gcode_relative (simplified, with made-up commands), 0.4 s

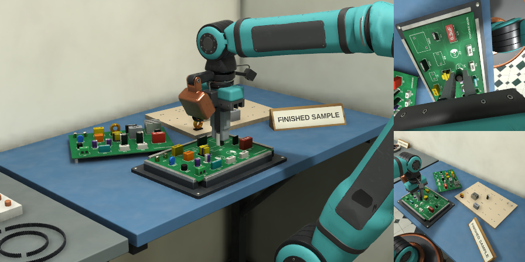R 318 9 88, 0 0 -100, -100 9 0, 17. Base. Camera -585 1161 601, 61 -72 -33, -77 -64 -1

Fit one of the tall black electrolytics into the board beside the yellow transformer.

G91 G1 X-0.2 Y0.0 Z-19.6 A0.0 B0.0 C0.0 S11.1
